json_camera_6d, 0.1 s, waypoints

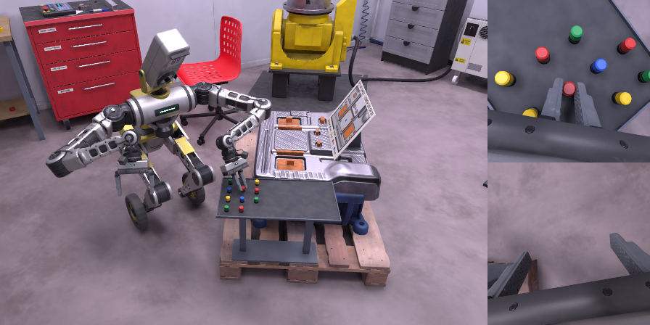R -413 112 1408, 4 99 14, -100 5 -7, 110. L -6 106 1593, 36 93 12, -77 36 -52, 18. Base. Camera 1505, -1 -82 -57
{"right": {"position": [-0.413, 0.112, 1.408], "rotation": [0.080, 0.135, -0.988, -0.996, 0.054, -0.073], "gripper": 0.110}, "left": {"position": [-0.006, 0.106, 1.593], "rotation": [0.529, -0.097, -0.843, -0.769, 0.364, -0.525], "gripper": 0.018}, "base": [0.000, 0.000, 0.000]}

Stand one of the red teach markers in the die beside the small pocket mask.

{"right": {"position": [-0.413, 0.112, 1.408], "rotation": [0.080, 0.134, -0.988, -0.996, 0.056, -0.073], "gripper": 0.110}, "left": {"position": [-0.006, 0.082, 1.576], "rotation": [0.529, -0.098, -0.843, -0.770, 0.364, -0.525], "gripper": 0.000}, "base": [0.000, 0.000, 0.000]}
